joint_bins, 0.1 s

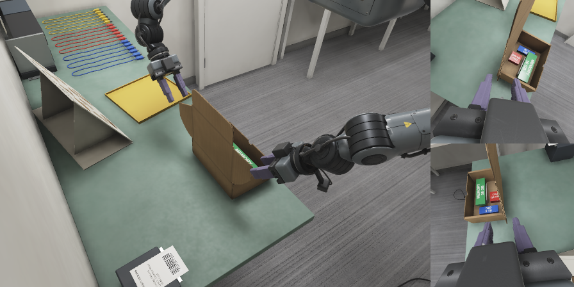R joints 67 45 -84 78 -56 27 29, 529 -166 1024, -6 70 -71, 100 7 -1, 41. L joints 60 64 -84 101 -37 13 53, 490 214 1024, 21 -67 -71, -94 -34 3, 40. Torso joints 572. Base. Camera 891 580 1622, -41 -59 -70, -84 54 3

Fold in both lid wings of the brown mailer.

130 120 123 118 126 133 120 111 127 122 127 123 128 129 124 109 128 128 128 128
